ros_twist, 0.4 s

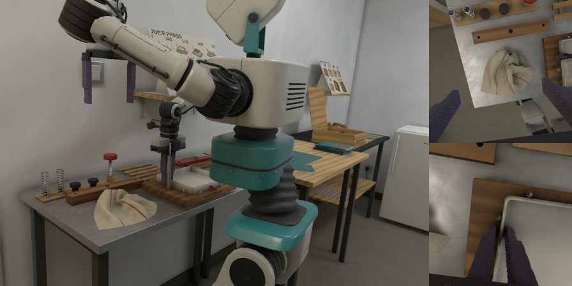R 380 -35 48, 0 0 -100, -17 -98 0, 16. L 446 178 346, 0 0 -100, -22 -97 0, 128. Base. Camera -313 898 450, 47 -86 -21, -87 -49 7

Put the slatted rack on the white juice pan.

right_twist: {linear: {x: 0.007, y: -0.051, z: 0.120}, angular: {x: 0.00, y: 0.00, z: 0.00}}
right_gripper: {position: 0.050}
left_twist: {linear: {x: 0.079, y: -0.017, z: -0.061}, angular: {x: -0.12, y: -0.02, z: 0.49}}
left_gripper: {position: 0.088}
cmd_vel: {linear: {x: 0.000, y: 0.000}, angular: {z: 0.000}}
